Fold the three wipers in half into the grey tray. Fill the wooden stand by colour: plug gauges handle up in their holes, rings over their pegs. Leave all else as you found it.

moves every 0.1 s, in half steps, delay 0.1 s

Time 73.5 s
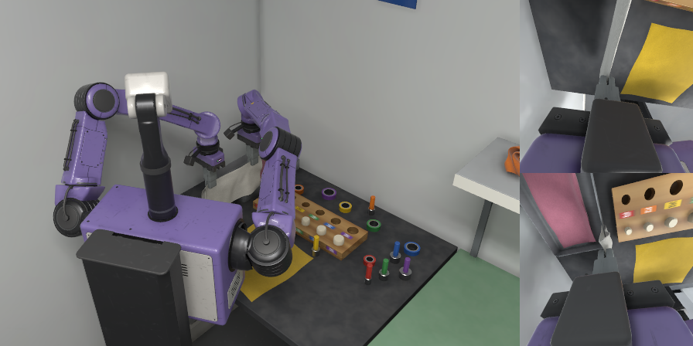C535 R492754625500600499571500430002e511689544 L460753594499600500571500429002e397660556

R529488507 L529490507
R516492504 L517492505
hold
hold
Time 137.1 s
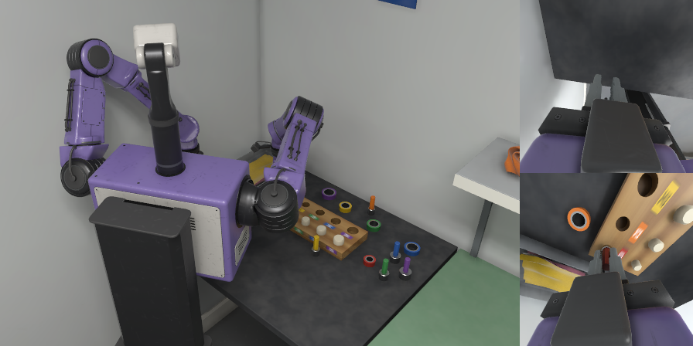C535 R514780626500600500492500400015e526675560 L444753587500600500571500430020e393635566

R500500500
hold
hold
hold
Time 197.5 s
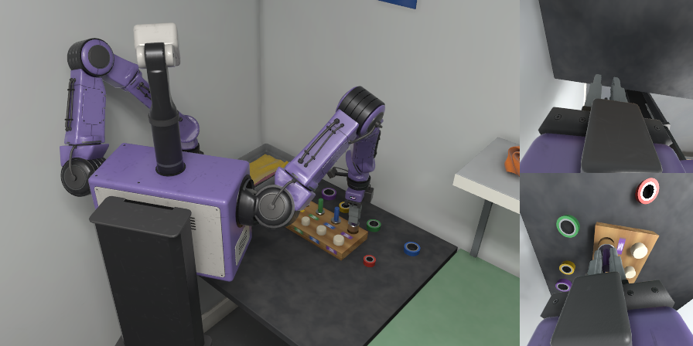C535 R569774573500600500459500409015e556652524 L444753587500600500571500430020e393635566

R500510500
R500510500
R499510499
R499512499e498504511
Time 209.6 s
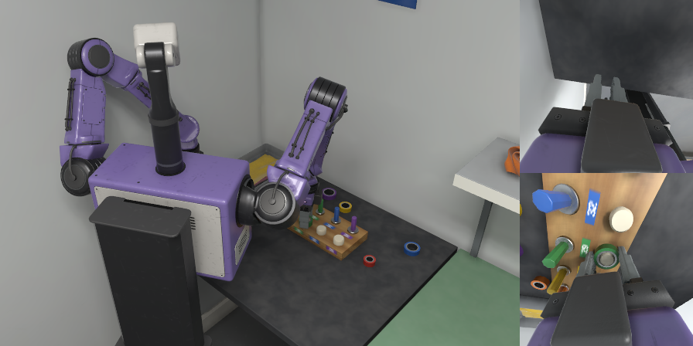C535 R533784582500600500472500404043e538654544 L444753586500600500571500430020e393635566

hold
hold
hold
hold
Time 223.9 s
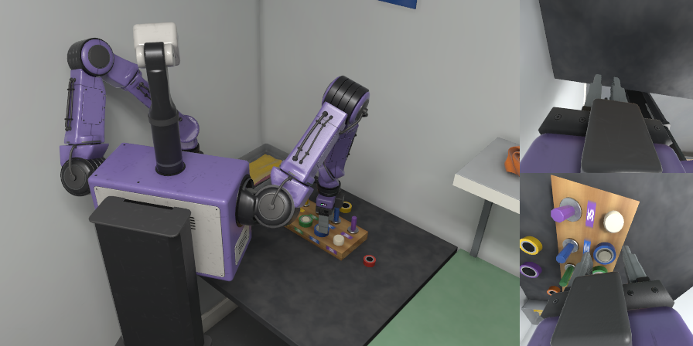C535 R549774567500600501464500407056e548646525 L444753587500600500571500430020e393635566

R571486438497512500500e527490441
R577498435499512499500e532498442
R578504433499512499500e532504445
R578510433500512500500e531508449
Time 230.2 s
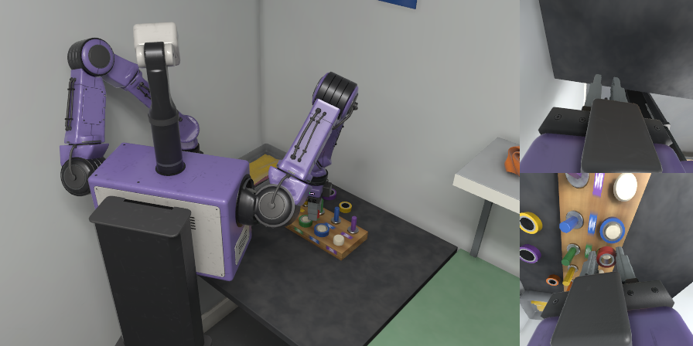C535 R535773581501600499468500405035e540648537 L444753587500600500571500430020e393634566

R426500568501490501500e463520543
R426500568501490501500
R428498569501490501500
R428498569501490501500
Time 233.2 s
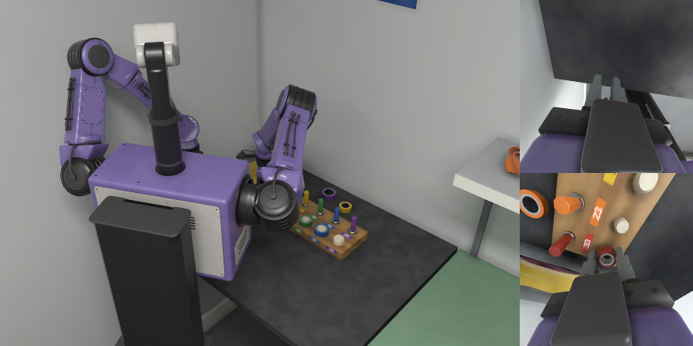C535 R501781613500600500484500401035e521666558 L444753587500600500571500430020e393634566

R500514500
R500514500
R500514500
R500514500
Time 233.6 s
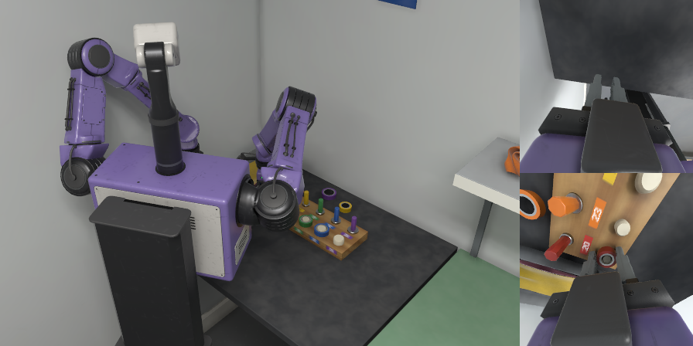C535 R501783613500600500484500401035e521667558 L444753587500600500571500430020e393634566

R500512500
R500510500
R500500500
hold
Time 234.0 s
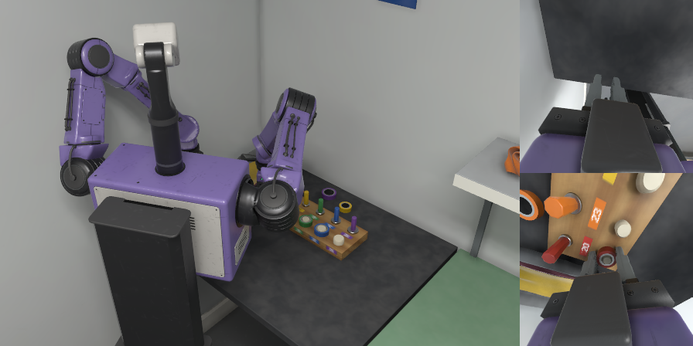C535 R501784613500600500483500401035e521668559 L444753586500600500571500430020e393634566

hold
hold
hold
hold
R500500500500500500516
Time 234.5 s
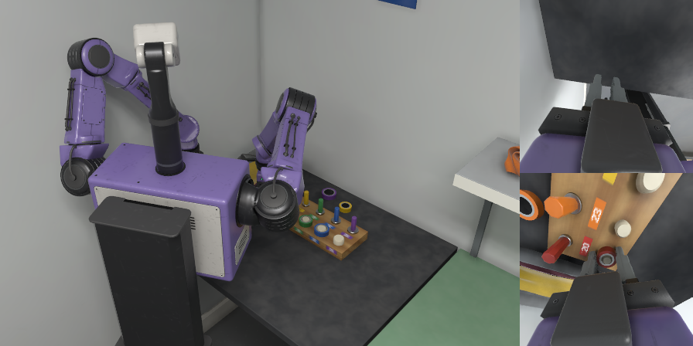C535 R501784613500600500483500401035e521668559 L444753587500600500571500430020e393635566

hold
hold
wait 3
R500488500
R500472500
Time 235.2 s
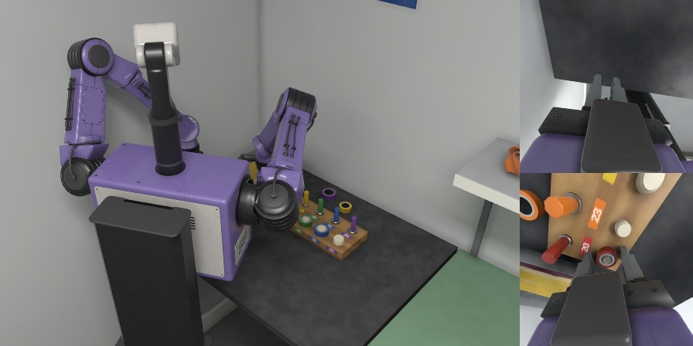C535 R501784613500600500483500401051e521668558 L444753587500600500571500430020e393634566

R501452501
R504438501500498500500
R513430507500492500500
R520432513500482500500e518468478
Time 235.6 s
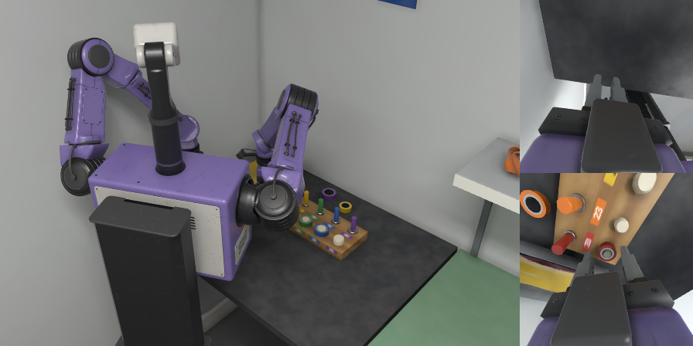C535 R502776613500600500484500401051e523662555 L444753587500600500571500430020e393635566

R532444524499472501500e522486485
R542462534499464501500
R554480542500460500500
R560492544500458500500
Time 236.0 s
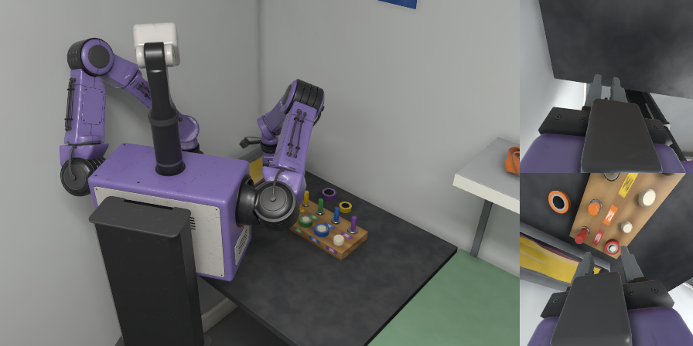C535 R507767617500600500500500400051e527661554 L444753587500600500571500430020e393635566

R563498547500458500500
R563502547500458500500
R560502547500458500500
R558506546501458499500
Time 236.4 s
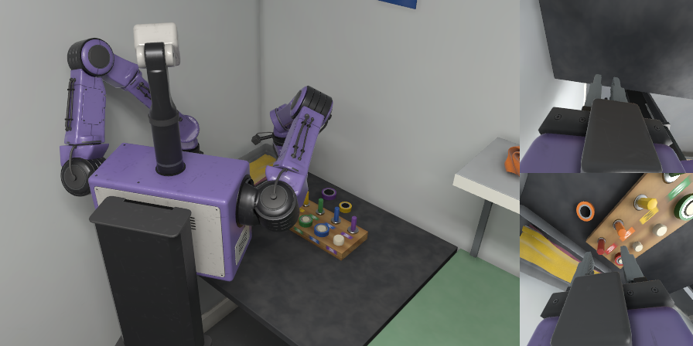C535 R518766625500600500525500403051e532668555 L444753587500600500571500430020e393635566

R556518543501462499500
R550532538501468499500
R538548530500476500500
R526558522500484500500
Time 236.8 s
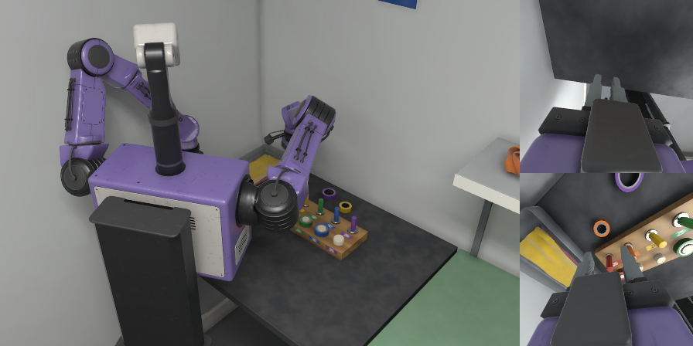C535 R527770632500600500545500411051e533678558 L444753587500600500571500430020e393635566

R518556513500490500500e491552516
R512546508501494499500
R507528504501496499500
hold
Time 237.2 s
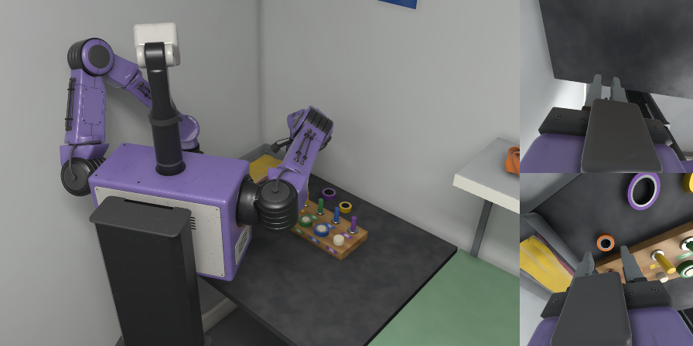C535 R530779635500600499550500414051e532686560 L444753587500600500571500430020e393635566

hold
hold
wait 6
R500508500
R500516500
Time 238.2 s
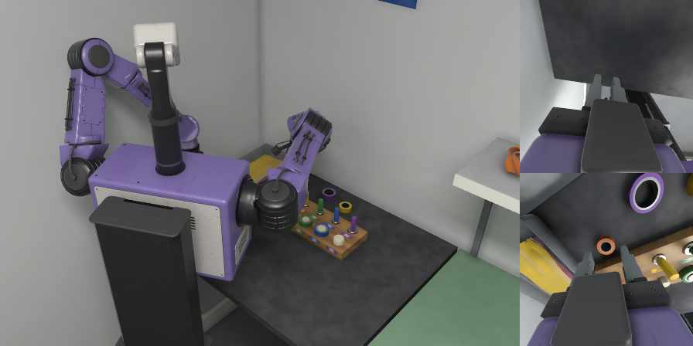C535 R530780635500600500551500414051e532686560 L444753587500600500571500430020e393635566

R499528501
R499536501
R499544499
R500544500
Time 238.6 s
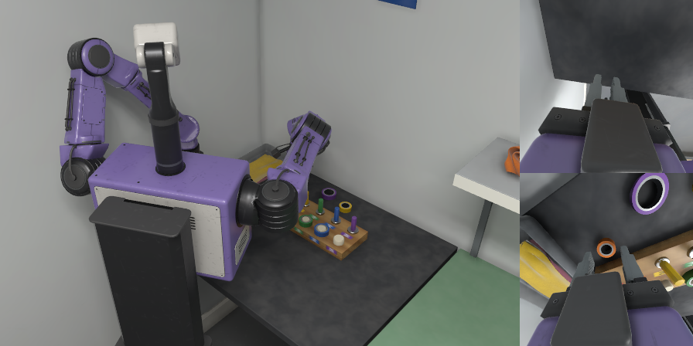C535 R530784635500600500551500414051e531691561 L444753587500600500571500430020e393635566

R500538500
R500528500
R500518500
R500508500
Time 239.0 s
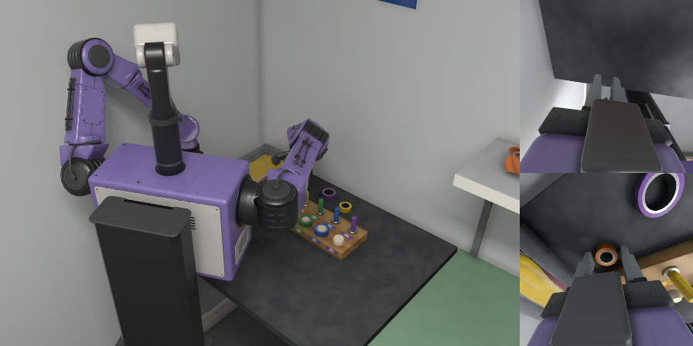C535 R530790635500600500551500414051e530695562 L444753587500600500571500430020e393635566

hold
hold
hold
R500500500500500500492
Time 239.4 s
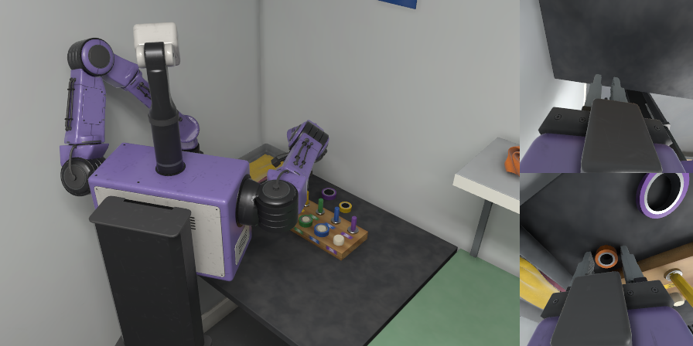C535 R530791635500600500551500414051e530695562 L444753587500600500571500430020e393635566

hold
R500500500500500500492
hold
R500500500500500500492
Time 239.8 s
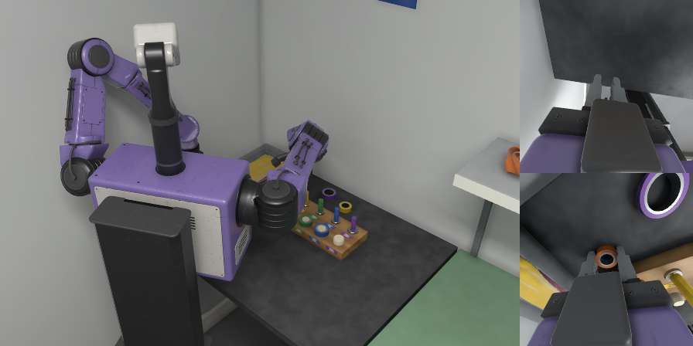C535 R530791635500600500551500414038e530695562 L444753587500600500571500430020e393635566

hold
R500500500500500500492
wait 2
R500488500
R500474500
R500454500
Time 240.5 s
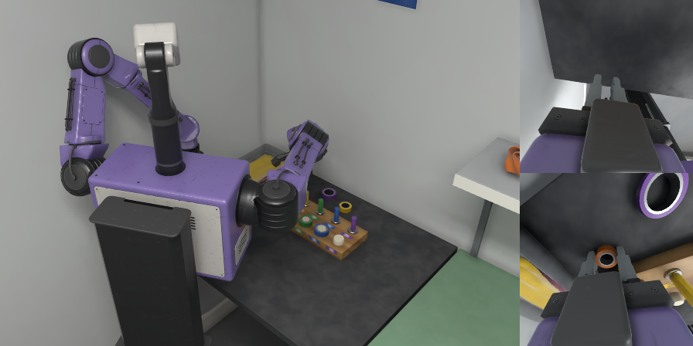C535 R530790635500600500551500414038e530694562 L444753587500600500571500430020e393635566

R500436500
R500420497e509434487
R497410494500502500500e509430487
R492412485500508500500e509422481
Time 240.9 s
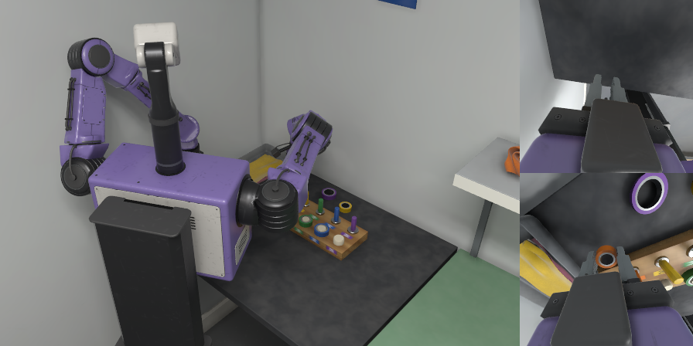C535 R530778635500600501551500414038e532684560 L444753587500600500571500430020e393634566

R483422474500514500500e509420476
R476442459499526501500e509422473
R468464446499534501500
R465484438499542501500
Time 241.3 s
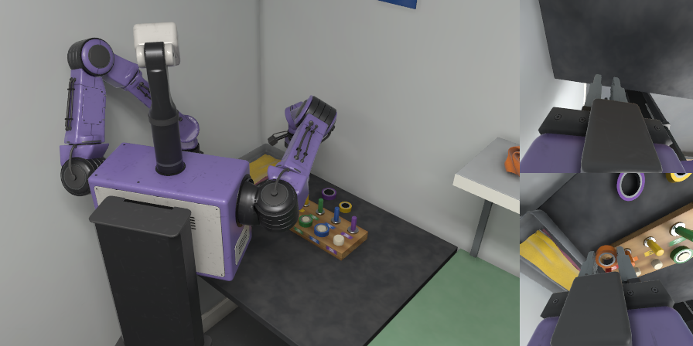C535 R526767629500600501540501408038e534671556 L444753587500600500571500430020e393634566

R463494436500544500500
R462500435500544500500
R462502435499544501500
R461502434499544501500e484454479
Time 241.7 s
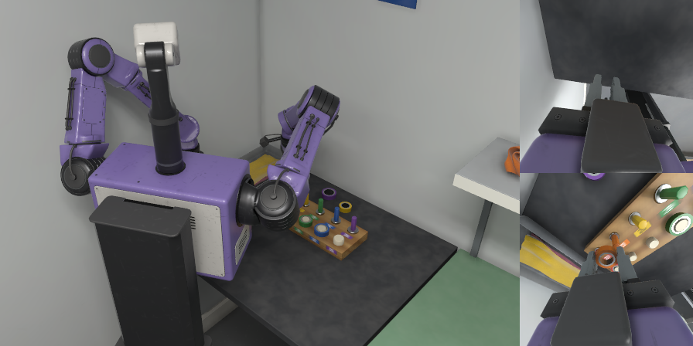C535 R520767618500600501515501401038e534662551 L444753587500600500571500430020e393634566

R462504435499544501500
R462508438499544499500
R467518442499540499500
R474532454500528500500
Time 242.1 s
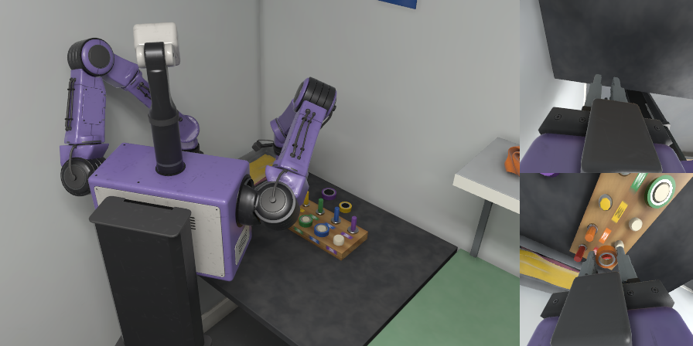C535 R514768608500600501490501401038e531656549 L444753587500600500571500430020e393635566

R483546468
R489546482
R493540490
R495524493
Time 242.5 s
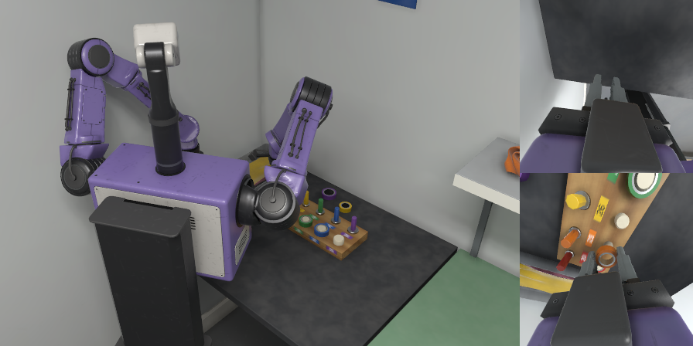C535 R511775604500600501484501401038e529657550 L444753587500600500571500430020e393635566

R497512497
hold
hold
hold
hold
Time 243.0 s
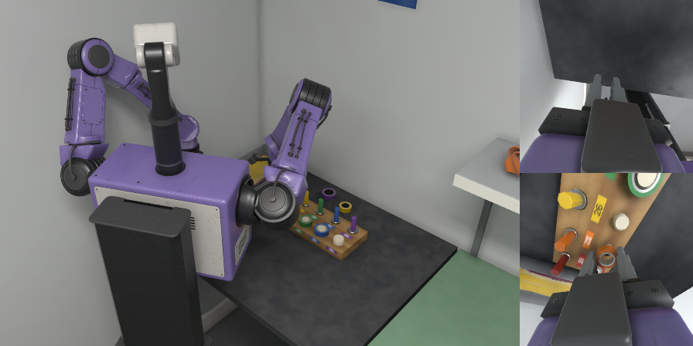C535 R511777603500600501484501401038e529658551 L444753587500600500571500430020e393635566

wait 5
R500504500
R500508500
R500512500
R500514500
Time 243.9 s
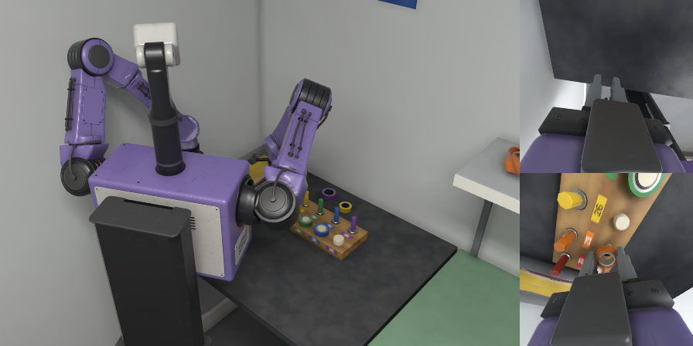C535 R511778603500600501484501401038e529659552 L444753587500600500571500430020e393635566

R500514500
R501514499
R501514499
R500514497e493508507
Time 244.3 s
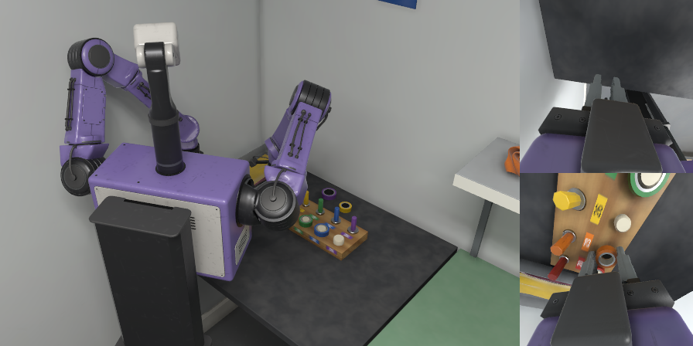C535 R511780603500600501484501401038e529661552 L444753587500600500571500430020e393635566

R500514500e490508507
R500514500
R500512500
R500512500
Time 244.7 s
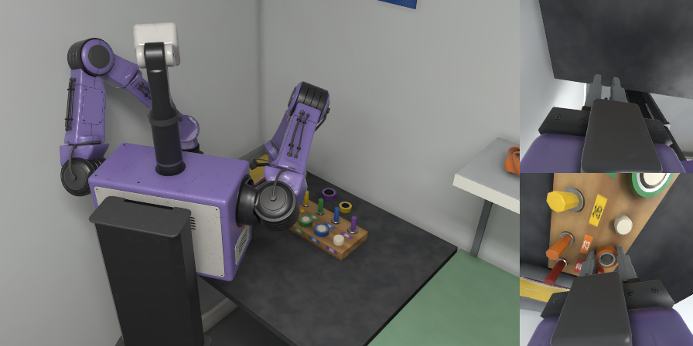C535 R511783603500600501484501401038e528662554 L444753587500600500571500430020e393635566

R500512500
R500514500
R500500500
hold
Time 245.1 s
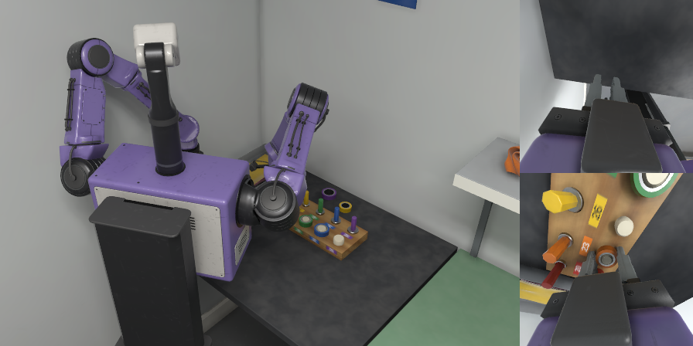C535 R511784603500600501484501401038e528663554 L444753586500600500571500430020e393635566

hold
hold
hold
hold
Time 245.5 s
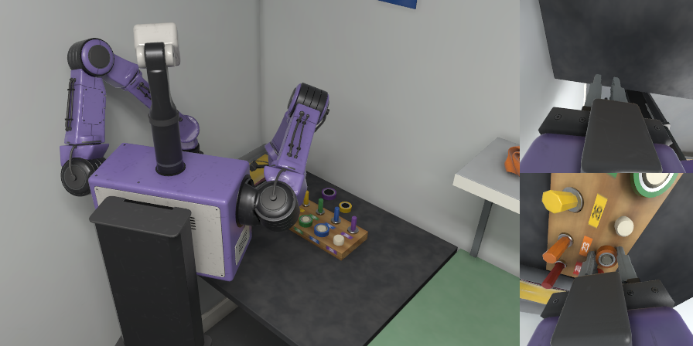C535 R511784603500600501484501401038e528663554 L444753587500600500571500430020e393635566

R500500500500500500516
hold
hold
hold
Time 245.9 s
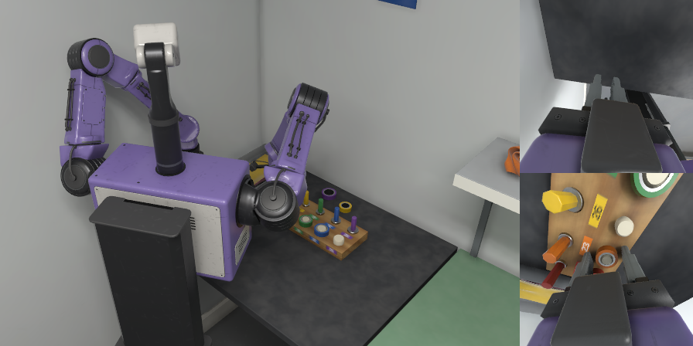C535 R511784603500600501484501401054e528663554 L444753587500600500571500430020e393635566

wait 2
R500488500
R501474499
R501454499497500500500
R504440498
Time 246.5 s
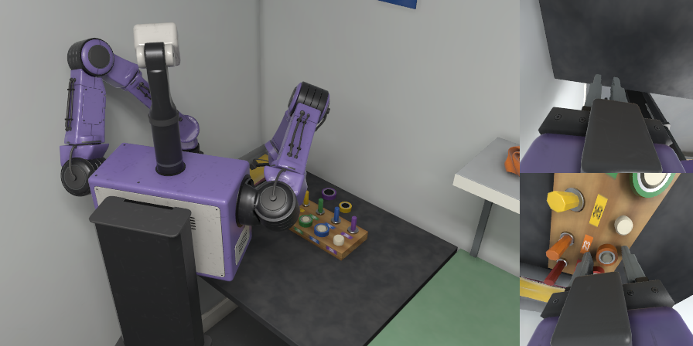C535 R511780603500600501484501401054e529660552 L444753587500600500571500430020e393635566

R516430501497494500500
R531430504500488500500e524464465
R554442506500478500500e534476466
R574462506500472500500e543490471
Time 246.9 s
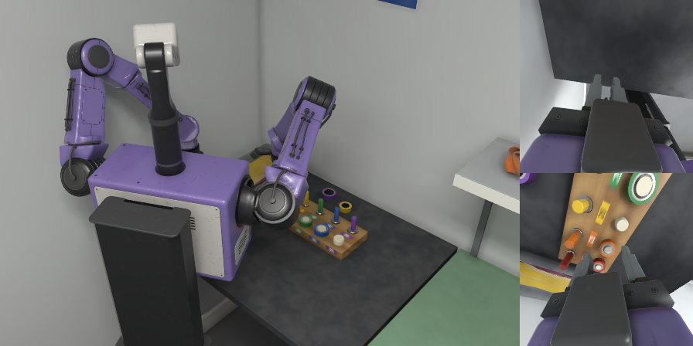C535 R516769604500600500490500401054e533655547 L444753587500600500571500430020e393635566

R588480508499470501500e551506477
R598492509500468500500
R601500509499468499500
R602502510499468499500
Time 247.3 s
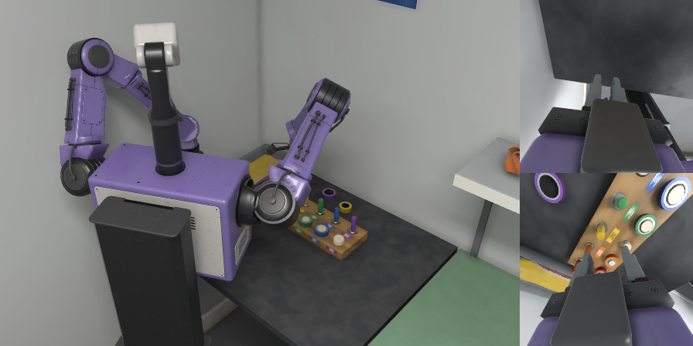C535 R531766605500600500508500400054e542656543 L444753587500600500571500430020e393635566

R601502509499470499500
R601502509500470500500
R601504509500468500500e539530487
R598510509500468500500e532532492
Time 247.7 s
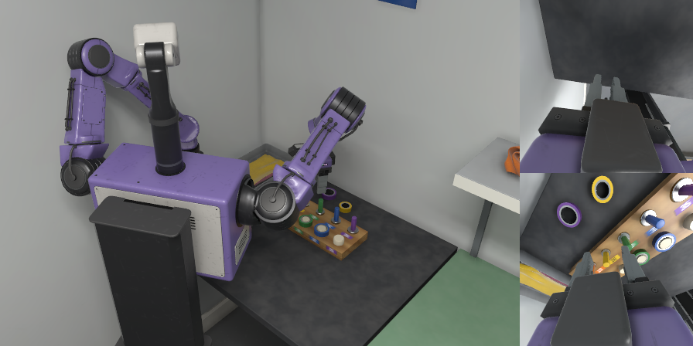C535 R548767607500600499526499403054e550661540 L444753587500600500571500430020e393635566

R591522508501472499500
R580538508501478499500
R567550507501484499500
R554554506500490500500
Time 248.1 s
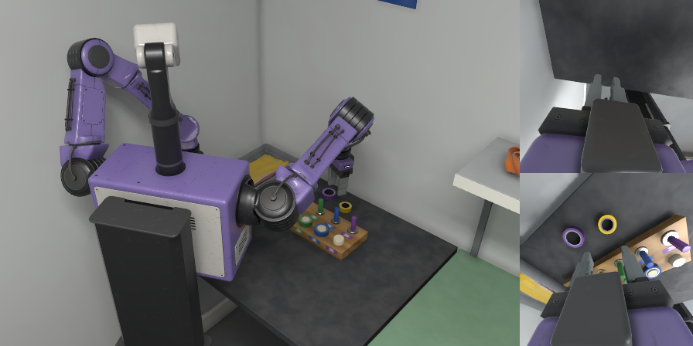C535 R562772608500600500540500408054e555669540 L444753587500600500571500430020e393635566

R540548504500492500500
R528538502
R516524501
hold
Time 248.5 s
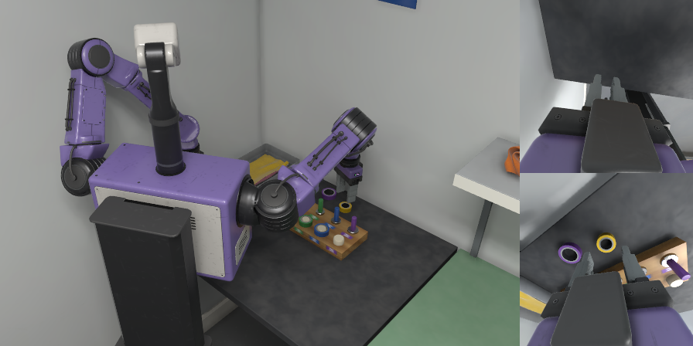C535 R568779609500600499543499410054e556675542 L444753587500600500571500430020e393635566

hold
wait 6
R500506500
R500514500
R500528500
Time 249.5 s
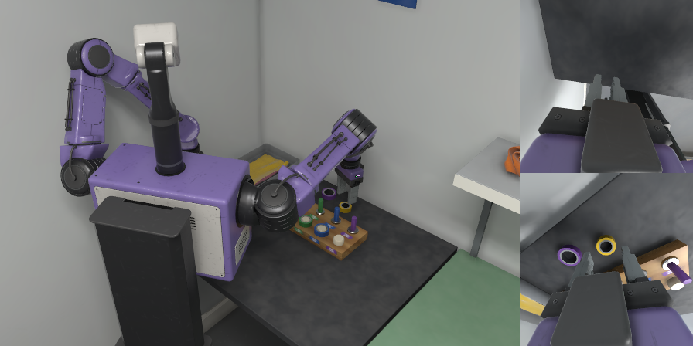C535 R568780609500600500543500410054e556676542 L444753587500600500571500430020e393635566

R499538499501498499500
R499544499
R500542500
R501536499500500500500
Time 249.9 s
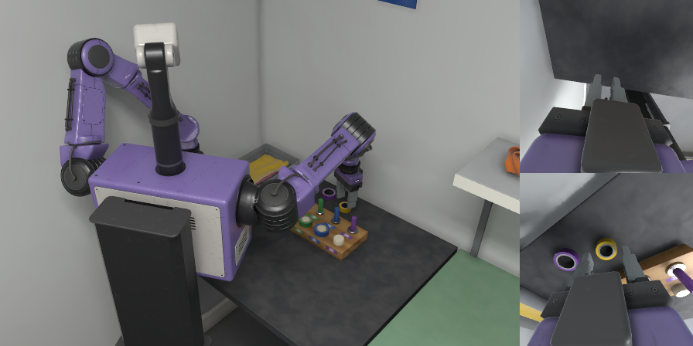C535 R568786609500600500544500410054e556681544 L444753587500600500571500430020e393635566

R501528499
R500518500
hold
hold
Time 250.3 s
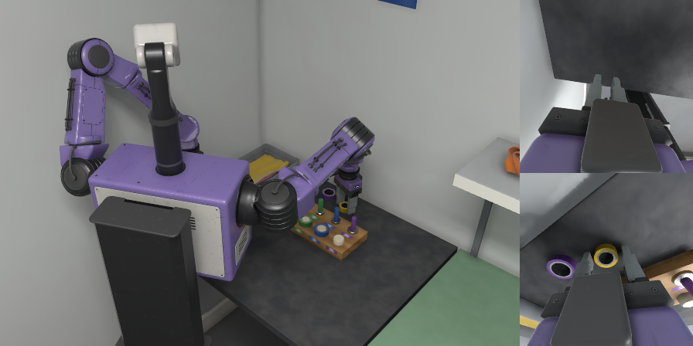C535 R568791609500600500544500410054e556683545 L444753587500600500571500430020e393635566

hold
R500500500500500500492
hold
hold
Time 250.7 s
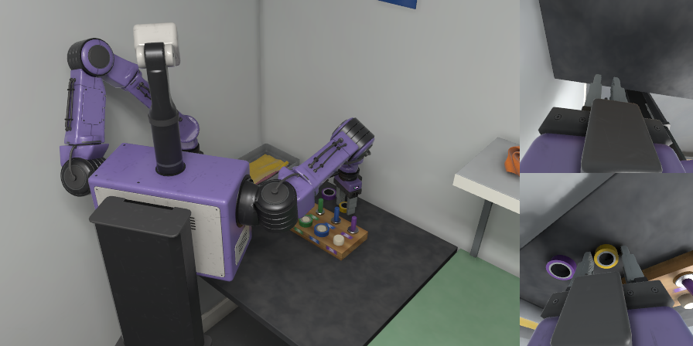C535 R568791609500600500544500410046e556684545 L444753587500600500571500430020e393635566

R500498500500500500492
hold
R500498500500500500492
hold
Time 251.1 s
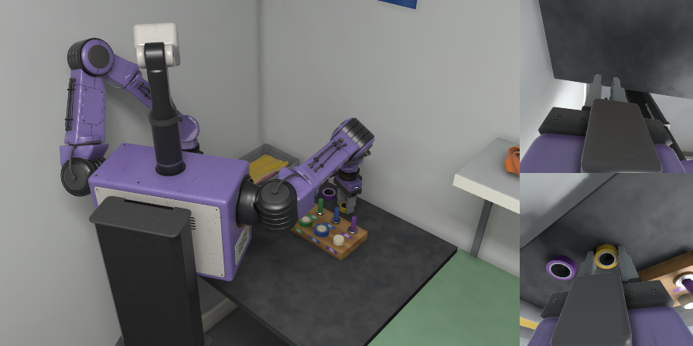C535 R568791609500600500543500410041e556684545 L444753587500600500571500430020e393635566

R500500500500500500492
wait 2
R500488500e496486499
R499474499
R499452499
R499438499
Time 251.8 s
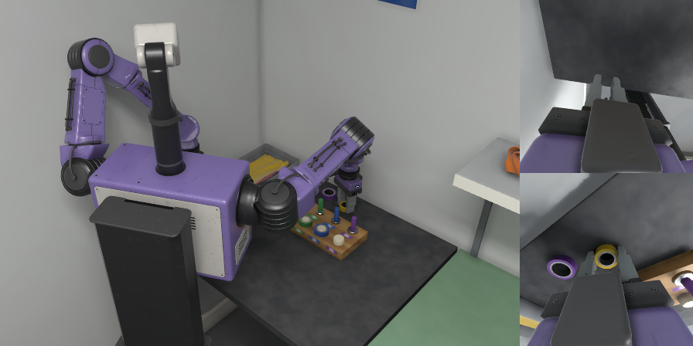C535 R568789609500600500544500410041e556681544 L444753587500600500571500430020e393635566

R496422499
R490414496500502500500
R474414490500510500500e493434475
R457424485500518500500e488432475
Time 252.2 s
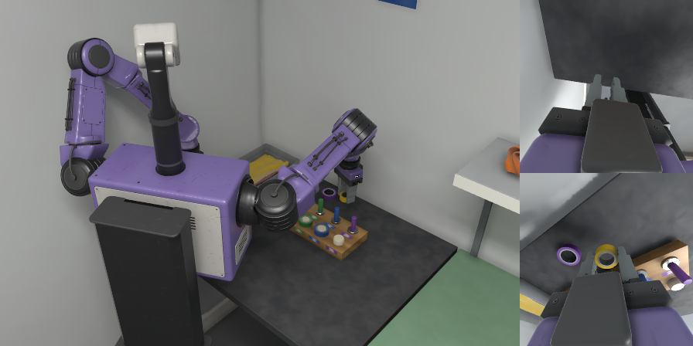C535 R567776609500600500543500410041e556671540 L444753587500600500571500430020e393635566

R437442477499526501500e479436481
R423462475499532501500
R414482469499536501500
R408494470500540500500
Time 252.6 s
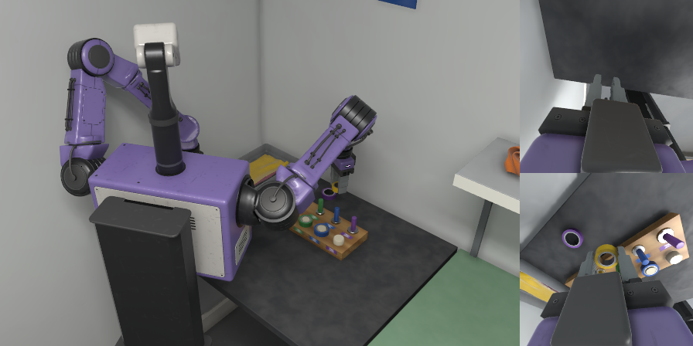C535 R557767605500600500529500404041e553661537 L444753587500600500571500430020e393635566

R405500467500542500500
R404502468500542500500e458462507
R405502467499542501500e454464509
R405504467499542501500e451466512
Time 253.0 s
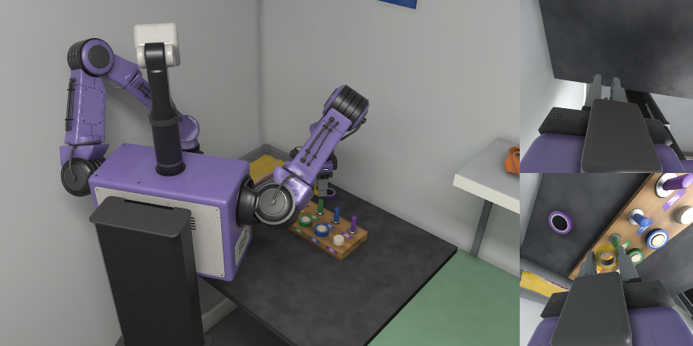C535 R541767600501600500505500400041e546654538 L444753587500600500571500430020e393635566

R411510470499540501500e451474515
R418518474500538500500
R437532480500526500500
R457544485
